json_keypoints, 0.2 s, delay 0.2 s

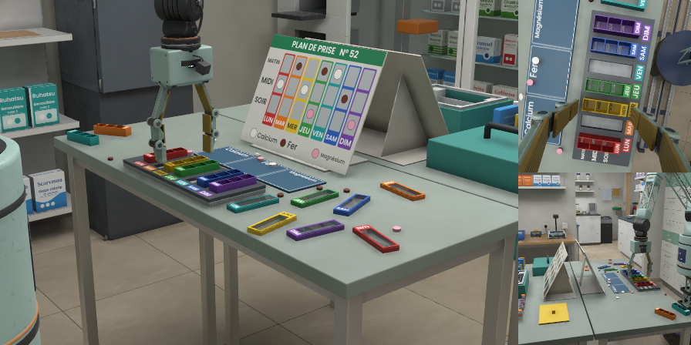R 671 359 62, 0 0 -100, -100 -1 0, 118. Base. Camera -242 -1112 546, 58 76 -30, 79 -61 -1
{"arm": {"points": [670.5, 358.4, 182.0, 740.0, 359.2, 62.2, 601.6, 358.2, 61.8]}, "base": [0.0, 0.0, 0.000]}

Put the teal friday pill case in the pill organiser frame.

{"arm": {"points": [658.9, 444.1, 192.9, 723.9, 467.2, 72.7, 593.9, 419.8, 73.0]}}
